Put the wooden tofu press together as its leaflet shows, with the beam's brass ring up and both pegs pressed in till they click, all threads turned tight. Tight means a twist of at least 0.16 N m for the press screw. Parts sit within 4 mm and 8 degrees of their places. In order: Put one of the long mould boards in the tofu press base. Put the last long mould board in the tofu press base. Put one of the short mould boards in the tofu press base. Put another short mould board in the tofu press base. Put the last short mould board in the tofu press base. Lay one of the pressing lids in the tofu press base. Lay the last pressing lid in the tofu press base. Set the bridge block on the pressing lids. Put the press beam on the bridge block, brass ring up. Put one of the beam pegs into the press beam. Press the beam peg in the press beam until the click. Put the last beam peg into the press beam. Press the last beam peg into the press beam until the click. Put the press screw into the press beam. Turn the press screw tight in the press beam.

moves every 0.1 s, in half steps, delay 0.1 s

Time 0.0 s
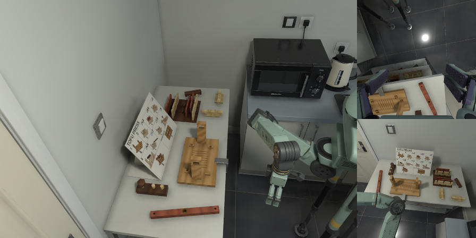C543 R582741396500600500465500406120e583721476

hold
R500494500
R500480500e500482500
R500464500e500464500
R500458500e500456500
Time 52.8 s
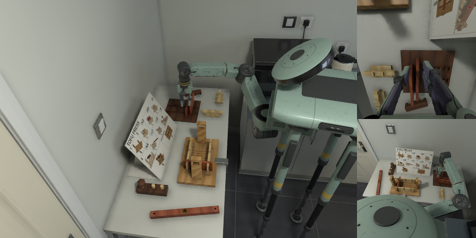C543 R495768573500600500402500519030e583725579

R498504501
R500502500
hold
hold
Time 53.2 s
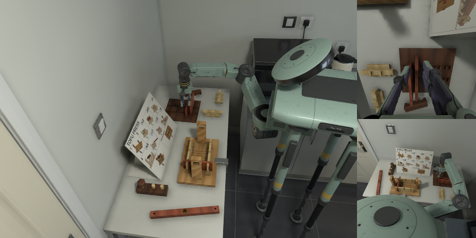C543 R495770574500600500402500519030e583726579

R500518497500500500492
R500538497
R500550500
R500552500
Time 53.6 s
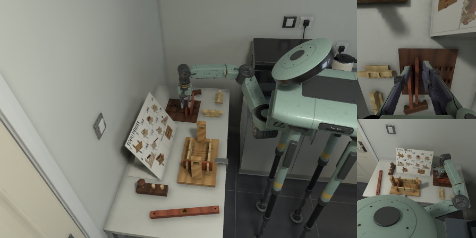C543 R495774574500600500402500519026e584727580

R500552500
R498546501
R500528507
R504510515
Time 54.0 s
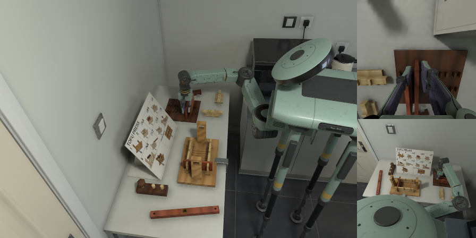C543 R495785574500600500402500519022e584733581

R506500525
R507500532
R507500532
R508500534
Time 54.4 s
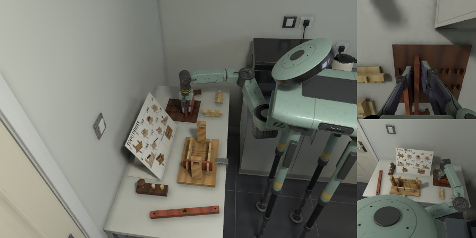C543 R496786579500600500402500519022e586734581

R508500534
R507500532
R505500524
R502500513
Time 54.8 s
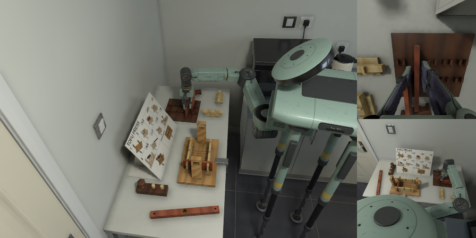C543 R497786586500600500402500519022e587734582

R501500502
R498500494
R498500494
hold
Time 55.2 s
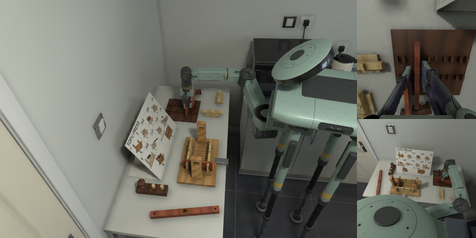C543 R497786587500600500402500519022e587734582

hold
R500500500498500501478
hold
R500500500500500500500
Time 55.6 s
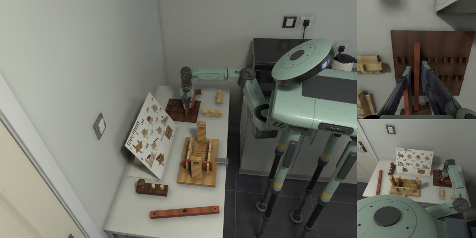C543 R497786587500600500402500519016e587734582

hold
hold
hold
hold
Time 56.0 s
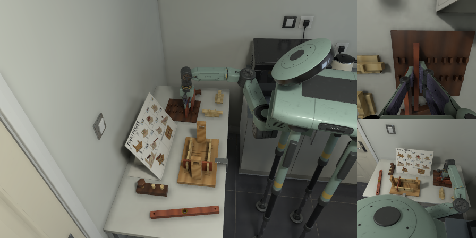C543 R497786587500600500402500519009e587734582

hold
hold
hold
R499476498
R494454492
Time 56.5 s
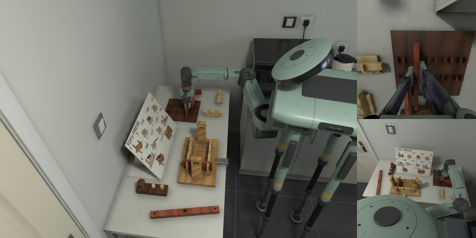C543 R497786587500600500402500519009e587734582

R478446467
R460450440
R451452421500504500500
R448452417500510500500
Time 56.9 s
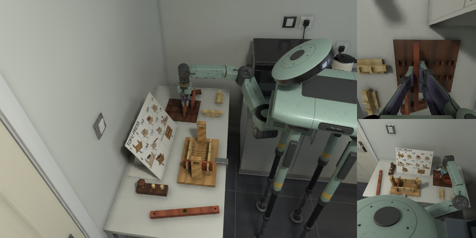C543 R493776580500600500402500519009e582729580

R448456414500524500500
R449456411500538500500
R454460412500542500500
R457460409498542501500
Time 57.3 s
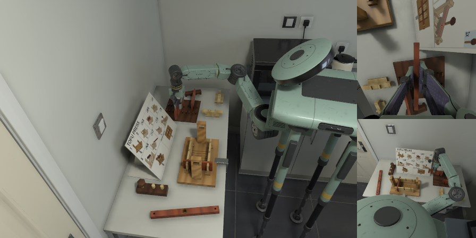C543 R482766561500600501407500536009e569721574

R459460406498544501500
R464460405500544500500
R473464403500544500500
R483464398498544501500e459478466
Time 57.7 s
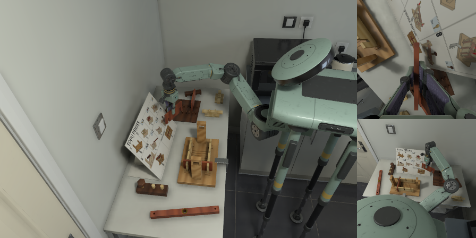C543 R473757541500600500423500564009e558714566

R502468399498544501500e469488476
R516470398500544500500e473496480
R534474402500544500500e485496486
R550480410500544500500e498488491
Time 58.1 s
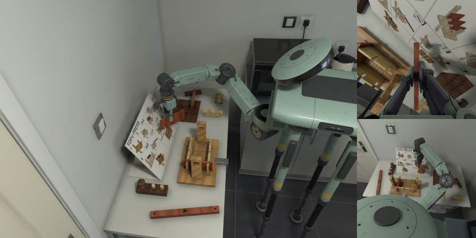C543 R473750518500600500449499586009e550710560

R564484415497544500500e503494498
R573488421497544500500e506494501
R581498425499546498500e504504505
R581508432499544498500e504502505
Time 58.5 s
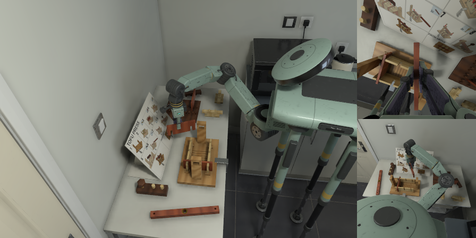C543 R487746499499600500480499598009e551708559

R577524440498542497500e496516508
R567538450499536498500e499514508
R549548466499524498500e502510506
R528546481499512498500
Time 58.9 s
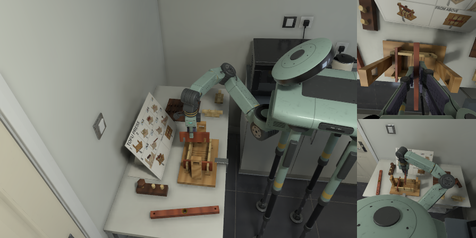C543 R503751486499600501511499599009e551710560

R512536493
R503522498
R500512500
R500506500
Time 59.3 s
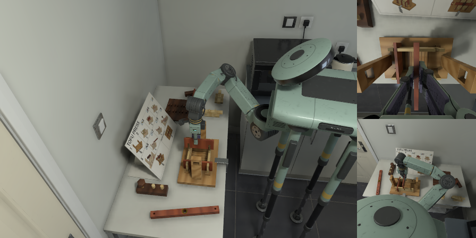C543 R507759483499600500516500599009e551711561

hold
R500502500
hold
hold
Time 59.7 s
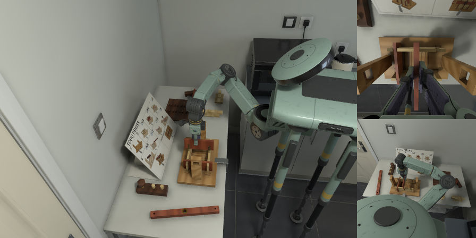C543 R507760483499600500516500599009e551712561

hold
R501510502
R501520502
R500524500
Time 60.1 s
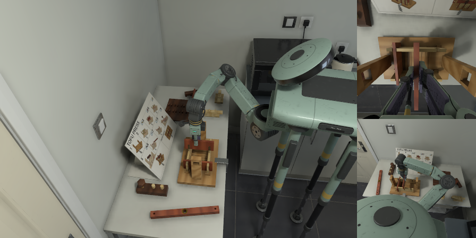C543 R507762483499600500516500599009e551712561

R500524500
R502530499
R500536500
R500542500
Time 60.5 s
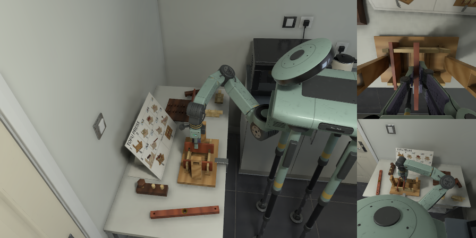C543 R507768483499600500516500599009e551714562

R500544500
R500544500
R500540500
R502534499
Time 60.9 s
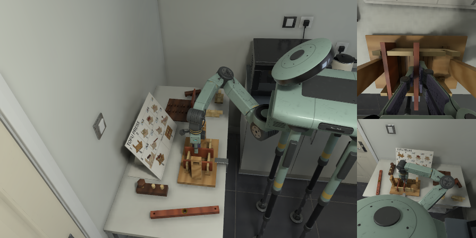C543 R507778483500600500516500599009e550718563

R500526500
R500514500
hold
hold
